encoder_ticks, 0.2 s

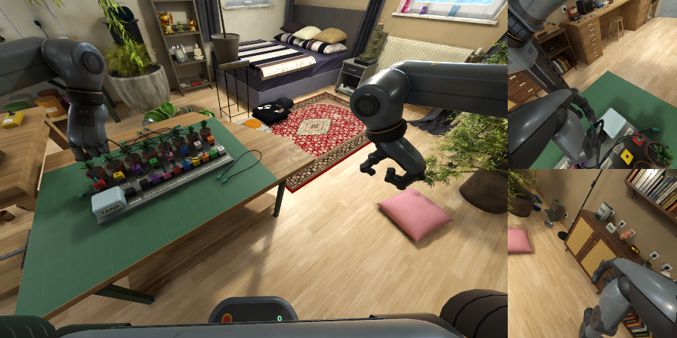R joints 111 92 -108 114 -83 115 -20, 392 -337 194, 0 -1 -100, -57 -82 1, 28, tips 17 16 107, 27 77 109, 6 44 74, -13 41 66. L joints 92 85 -90 79 -78 115 31, 489 424 218, 19 36 -91, 93 21 28, 0, tips 16 -34 108, 25 -56 110, 6 -45 63, -14 -43 56. Torso joints 514. Base. Head -1 47. Camera 130 -2 528, 68 -2 -74, -3 -100 0
3313,3095,819,3342,1105,3357,1820,28,17,16,107,27,77,109,6,44,74,-13,41,66,3100,3018,1028,2946,1166,3356,2405,0,16,-34,108,25,-56,110,6,-45,63,-14,-43,56,514,0,0,2048,2031,2587

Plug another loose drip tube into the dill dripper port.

3312,3095,819,3342,1105,3357,1820,28,18,15,107,26,76,109,6,44,75,-13,41,67,3143,2958,937,2917,1108,3353,2416,0,20,-51,99,24,-39,97,6,-45,63,-13,-42,57,514,0,0,2048,2031,2587
